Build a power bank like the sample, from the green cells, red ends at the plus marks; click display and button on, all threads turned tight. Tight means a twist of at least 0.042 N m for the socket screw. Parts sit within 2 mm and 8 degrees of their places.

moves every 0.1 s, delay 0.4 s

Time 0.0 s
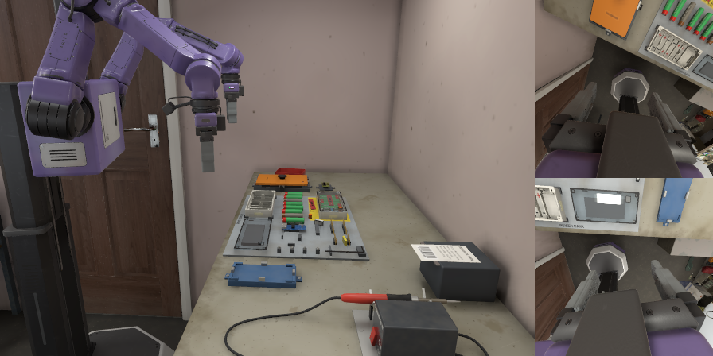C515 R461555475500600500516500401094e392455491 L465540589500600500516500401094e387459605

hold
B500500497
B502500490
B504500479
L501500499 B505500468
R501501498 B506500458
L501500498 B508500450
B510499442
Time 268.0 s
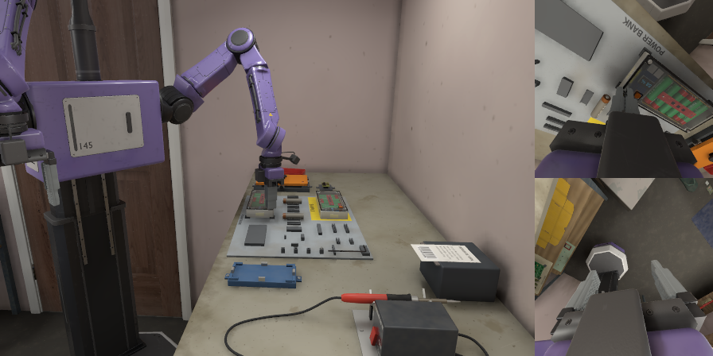C515 R394555399500600500430500428094e365456464 L500599523500600500485500599005e479481574

L500500500500563501500
L500500500500544500500e501518516
L500500500500522500510
L499500500500507500507
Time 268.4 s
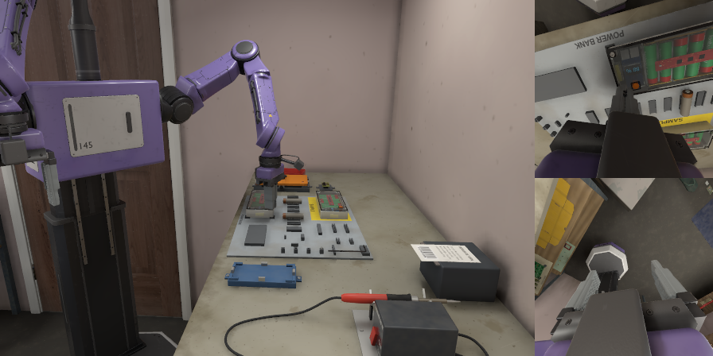C515 R394555399500600500430500428094e365455464 L500599523500600500563500578005e481489583

L499500500500497500500
L499500500500477500500
L500500500500454500500
L500499500500439500500e498478481
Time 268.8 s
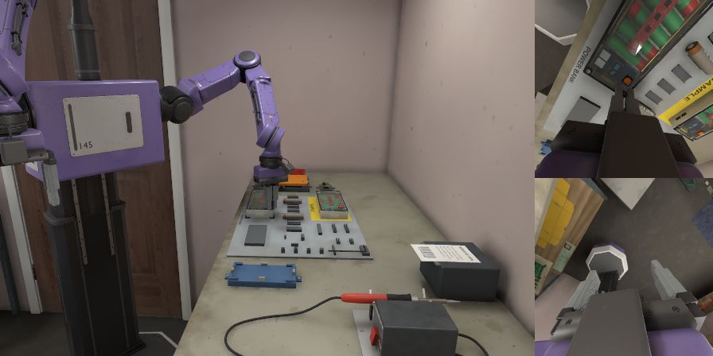C515 R394555399500600500430500428094e365455464 L500599523500600500592500539015e481494587

L500499500500433500500
L500499500500433500500
L500500500500433500500e495477473
L500500500500433499500
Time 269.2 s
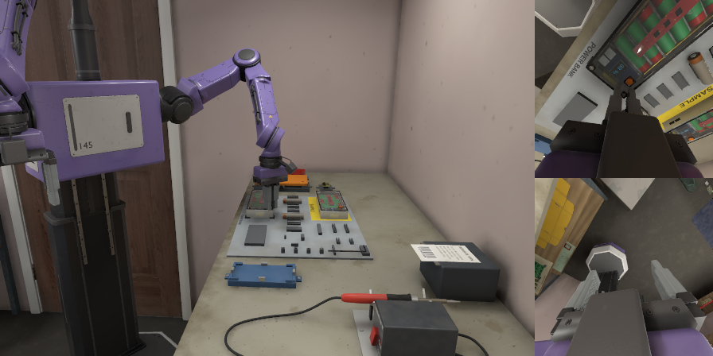C515 R394555399500600500430500428094e365455464 L500599523500600500574500567012e481489583

L500500500500432499500
L500500500500432500500e492479467
L500499500500433500500
L500500500500433500500
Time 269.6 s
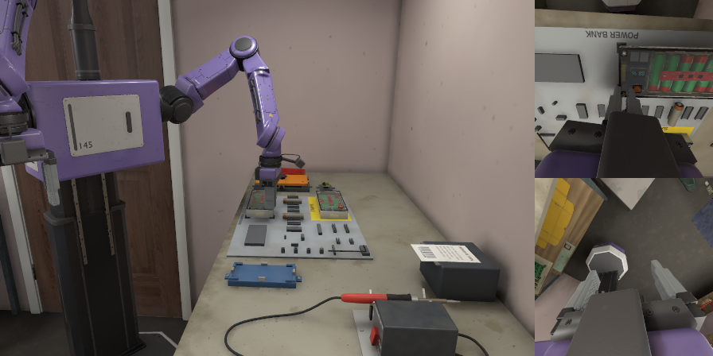C515 R394555399500600500430500428094e365456464 L500599523500600500500500600012e479481573

L500500500500433500500
L500500500500433500500
L500499500500433500500
L500499500500433500500
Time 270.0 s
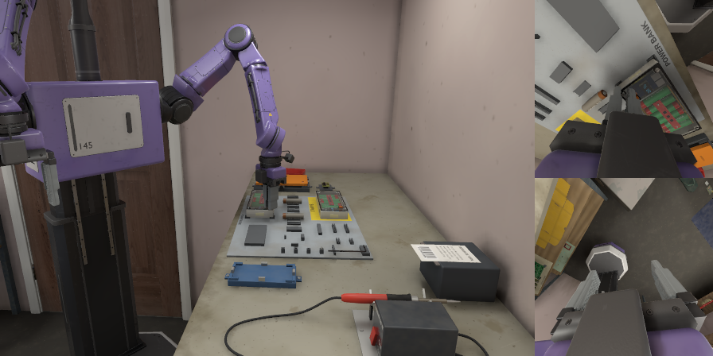C515 R393555399500600500430500428094e365456464 L500599523500600500426500567012e476473561

L499500500500433500500
L500500500500433500500
L500500500500433500500
L500500500500433500500e493498479
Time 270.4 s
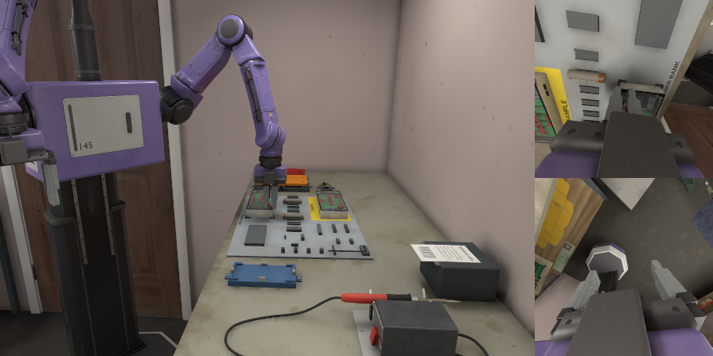C515 R394555399500600500430500428094e365456464 L500599523500600500400500490012e472469548

L500500500500433500500
L500500500500433500500
L500500500500433500500
L500500500500434500500
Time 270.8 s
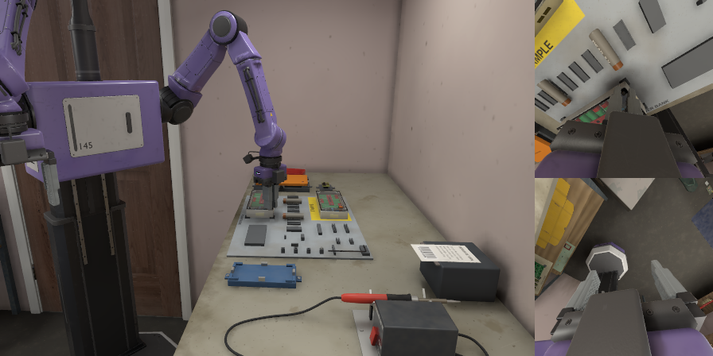C515 R394555399500600500430500428094e365456464 L500599523500600500441500420012e469468539

L499500500500434500500
L500500500500433500500
L500500500500433500500
L500500500500433500500
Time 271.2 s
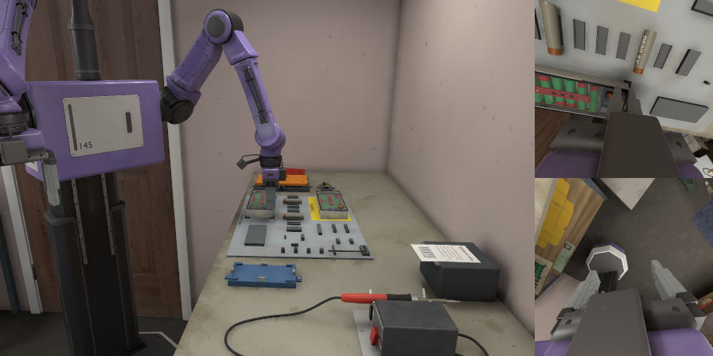C515 R394555399500600500430500428094e365455464 L500599523500600500520500402012e466468531

L500499500500433500500
L499500499500433500500
L499500499500433500500
L500500500500433499500
